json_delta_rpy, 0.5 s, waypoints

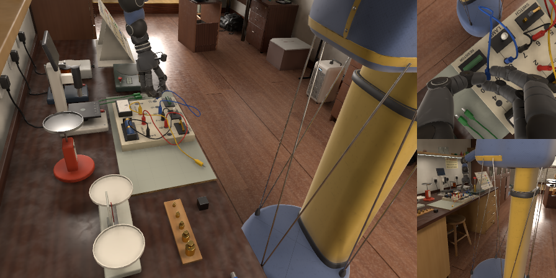R 625 -352 845, -27 23 -93, 60 80 2, 0, tips 0 -12 158, 15 15 161, -15 1 157. Base. Camera 733 730 1431, -24 -77 -59, -97 23 9

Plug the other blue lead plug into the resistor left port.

{"arm": {"position": {"x": 3.5, "y": 13.8, "z": -1.8}, "rotation": {"roll": 12.4, "pitch": 22.2, "yaw": -4.8}, "thumb": {"thumb_x": 0.0, "thumb_y": 11.9, "thumb_z": -6.8}, "index": {"index_x": 0.0, "index_y": -15.3, "index_z": -8.2}, "middle": {"middle_x": 0.0, "middle_y": -4.8, "middle_z": -2.6}}}
